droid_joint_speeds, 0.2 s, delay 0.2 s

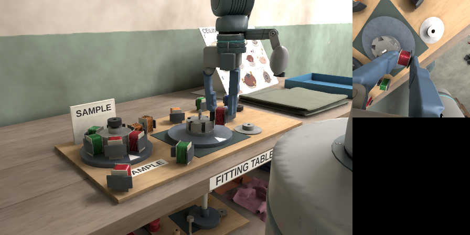R joints 24 33 120 -1 28 -145, 451 -186 89, -1 0 -100, -85 -53 1, 30. Torso joints 250. Camera -17 343 292, 75 -59 -31, -62 -78 -1

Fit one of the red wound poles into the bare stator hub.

[0.00, 0.05, -0.01, 0.00, -0.03, 0.00, 0.78, 0.000]
